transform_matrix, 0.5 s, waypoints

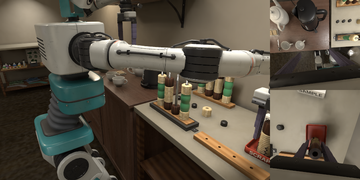R 484 -601 56, 0 0 -100, -7 -100 0, 54. L 400 140 314, 0 0 -100, 0 -100 0, 128. Base. Camera -153 -771 443, 51 78 -37, 83 -56 -2
right matrix: 0.998 -0.065 0.000 0.484 -0.065 -0.998 -0.002 -0.601 0.000 0.002 -1.000 0.056; gripper: 0.054
left matrix: 1.000 0.002 0.000 0.400 0.002 -1.000 0.000 0.140 0.000 0.000 -1.000 0.314; gripper: 0.128
base: 0.000 0.000 0.000

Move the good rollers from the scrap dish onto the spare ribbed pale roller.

right matrix: 0.998 -0.065 -0.001 0.484 -0.065 -0.998 -0.002 -0.601 -0.001 0.002 -1.000 0.068; gripper: 0.014
left matrix: 1.000 0.002 0.000 0.400 0.002 -1.000 0.000 0.141 0.000 0.000 -1.000 0.314
